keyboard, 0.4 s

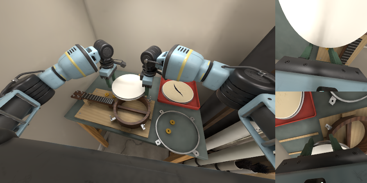R 60 414 377, 1 100 0, -27 1 -96, 52. L -160 412 437, -2 100 -1, -25 -1 -97, 52. Base. Camera 502, 0 75 66, 100 0 0

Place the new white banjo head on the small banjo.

R> x1 L> x1 B -12 -2 0.1
